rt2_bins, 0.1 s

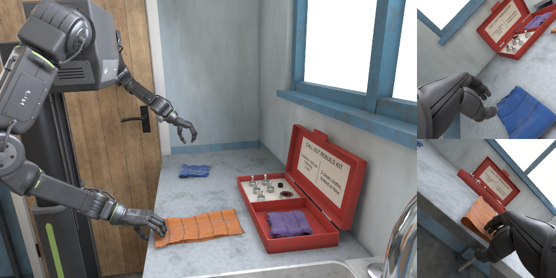R 225 -182 1, 38 0 -93, 93 0 38, 44, tips 13 15 104, 18 72 106, 4 72 105, -11 71 102, -23 71 92. L 353 288 152, 14 -3 -99, -98 17 -14, 23, tips 13 -22 104, 17 -57 105, 3 -57 105, -11 -57 102, -23 -58 92. Base. Camera 348 -926 514, 8 96 -28, 99 -9 -5

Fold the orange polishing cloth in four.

0 127 128 128 128 128 128 116 128 128 128 128 127 128 128 127 128 128 127 128 128 127 128 128 128 128 128 128 128 184 128 128 128 128 128 128 128 128 128 128 128 128 128 128 128 128 128 128
